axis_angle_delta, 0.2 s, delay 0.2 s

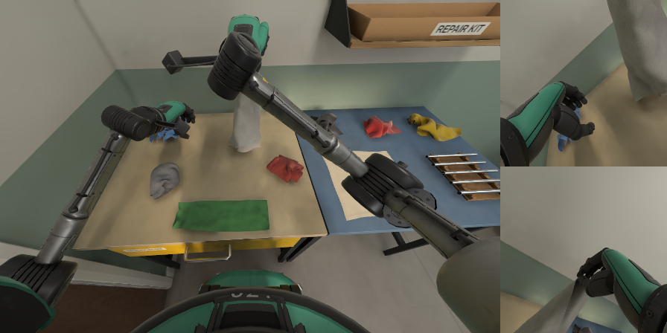R 586 14 1139, 71 -9 -69, 69 -5 72, 0, tips 15 48 120, 22 55 125, 4 54 124, -13 51 122, -27 53 109. L 564 203 942, 35 -7 -93, -92 17 -36, 41, tips 15 -19 124, 21 -75 125, 4 -75 125, -13 -76 122, -28 -78 109. Base. Head 0 46. Camera 128 0 1300, 61 0 -79, 0 -100 0

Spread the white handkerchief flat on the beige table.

right position: -2.1 0.0 -1.1; rotation: -0.02 -0.23 -0.97 14.7; thumb: 0.3 1.8 -1.0; index: -0.2 -1.6 -0.7; middle: 0.1 -0.6 -0.3; ring: 0.0 -0.1 0.0; little: 0.0 0.0 0.0
left position: -0.6 0.4 -0.7; rotation: -0.15 -0.15 0.98 0.9; gripper: 4.2; thumb: 0.0 0.0 0.0; index: 0.0 0.0 0.0; middle: 0.0 0.1 0.0; ring: 0.0 0.0 0.0; little: 0.0 0.0 0.0
base: 0.0 0.0 0.0
